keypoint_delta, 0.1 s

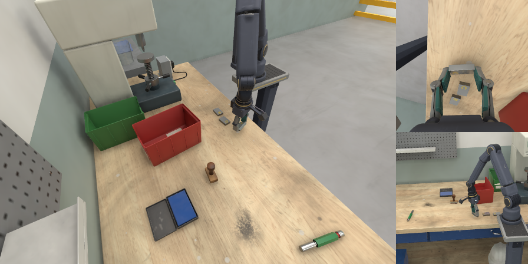R 146 556 586, 3 99 15, -69 13 -72, 49. Camera 596, -5 71 70, 100 7 0

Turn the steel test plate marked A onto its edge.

R484499512518501474538500482
